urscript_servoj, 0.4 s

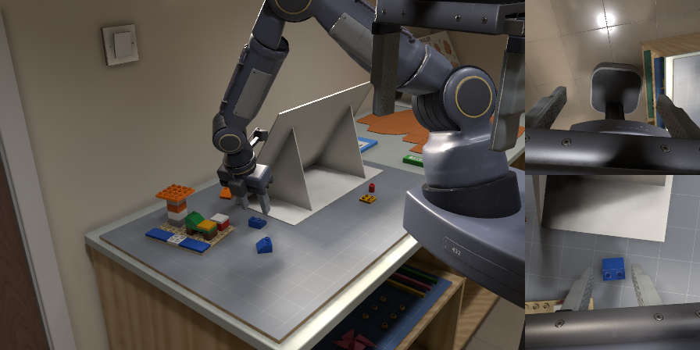R joints 19 46 -40 100 -14 36 121, 271 -539 63, -35 -17 -92, -45 90 0, 46. L joints -31 28 -1 68 -17 94 30, 468 71 454, 0 0 -100, 0 -100 0, 110. Torso joints 574. Base. Camera 812 327 577, -50 -77 -39, -83 56 -3
servoj([0.3264, 0.7953, -0.6959, 1.7370, -0.2491, 0.6199, 2.1165]) # right
rq_move(149) # right
servoj([-0.5392, 0.4871, -0.0230, 1.1801, -0.2930, 1.6477, 0.5216]) # left
rq_move(0) # left
set_torso([0.574])
set_base([0.000, 0.000, 0.0000])

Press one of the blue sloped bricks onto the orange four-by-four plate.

servoj([0.3389, 0.8241, -0.6876, 1.7281, -0.2403, 0.6010, 2.1184]) # right
servoj([-0.5389, 0.4879, -0.0230, 1.1791, -0.2929, 1.6480, 0.5213]) # left
set_base([0.000, 0.000, 0.0003])
